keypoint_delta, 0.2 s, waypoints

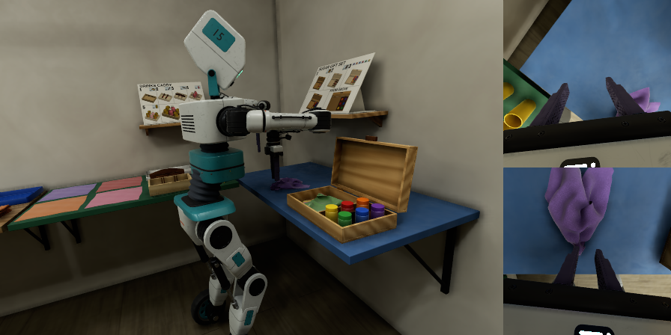R 94 362 1261, 0 100 -1, 24 -1 -97, 33. L 69 267 1538, -1 100 0, 97 1 -26, 77. Base. Camera 1234, -2 23 97, 100 8 0

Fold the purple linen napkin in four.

R509487484507500501492500499 L515511488492499513511501486 B500500500
